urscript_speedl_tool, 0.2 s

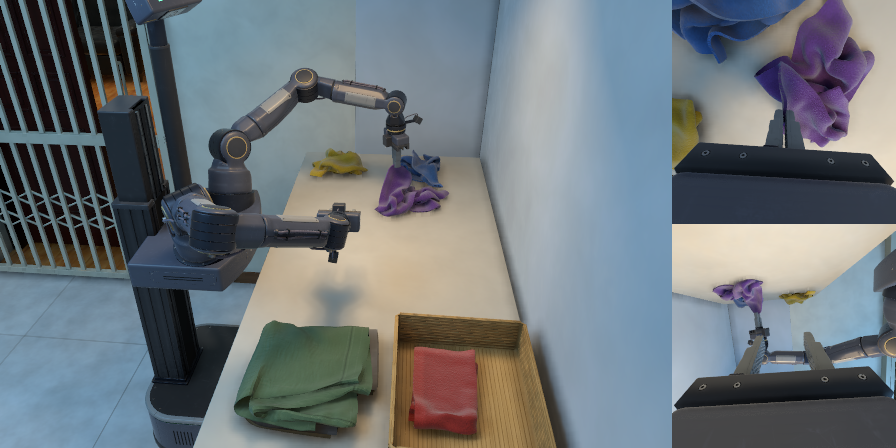R 7 786 1346, 10 31 95, -99 0 11, 52. L 202 851 1801, 6 100 2, 34 0 -94, 3. Base. Camera 973, -1 52 85, 100 1 0

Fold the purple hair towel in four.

speedl(in_tool([0.000, 0.000, 0.000, 0.00, 0.00, 0.00]), a=5) # right
rq_move(135) # right
speedl(in_tool([-0.072, 0.037, -0.188, -0.09, 0.10, 0.62]), a=5) # left
rq_move(250) # left
set_base([0.000, 0.000, 0.00])
